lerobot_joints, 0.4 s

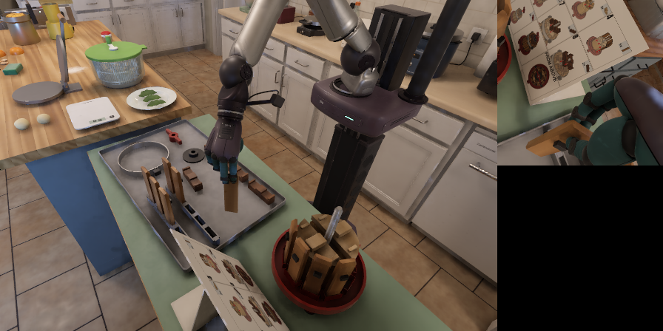R joints 32 44 43 98 -6 20 -44, 592 85 1079, 0 -1 -100, 72 70 -1, 7, tips 15 36 124, 24 58 125, 7 58 125, -10 41 57, -22 42 51. Torso joints 831. Base. Camera 852 494 1536, -46 -60 -66, -81 58 4
{"j1.pos": 31.6, "j2.pos": 44.3, "j3.pos": 43.3, "j4.pos": 97.5, "j5.pos": -6.1, "j6.pos": 20.4, "j7.pos": -43.8, "grip.pos": 7, "thumb_x.pos": 15.0, "thumb_y.pos": 35.8, "thumb_z.pos": 124.2, "index_x.pos": 23.8, "index_y.pos": 57.6, "index_z.pos": 125.3, "middle_x.pos": 7.1, "middle_y.pos": 57.6, "middle_z.pos": 125.3, "ring_x.pos": -9.7, "ring_y.pos": 41.0, "ring_z.pos": 56.8, "little_x.pos": -21.6, "little_y.pos": 41.5, "little_z.pos": 51.3, "t1.pos": 830.5, "forward.pos": 0.0, "left.pos": 0.0, "turn_left.pos": 0.0}

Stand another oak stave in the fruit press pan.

{"j1.pos": 28.4, "j2.pos": 53.2, "j3.pos": 59.6, "j4.pos": 93.6, "j5.pos": -12.5, "j6.pos": 41.5, "j7.pos": -66.6, "grip.pos": 0, "thumb_x.pos": 16.9, "thumb_y.pos": 55.3, "thumb_z.pos": 116.7, "index_x.pos": 21.4, "index_y.pos": 48.3, "index_z.pos": 122.0, "middle_x.pos": 6.0, "middle_y.pos": 47.9, "middle_z.pos": 120.9, "ring_x.pos": -10.6, "ring_y.pos": 43.7, "ring_z.pos": 55.2, "little_x.pos": -21.3, "little_y.pos": 41.6, "little_z.pos": 51.0, "t1.pos": 830.6, "forward.pos": 0.0, "left.pos": 0.2, "turn_left.pos": 0.0}
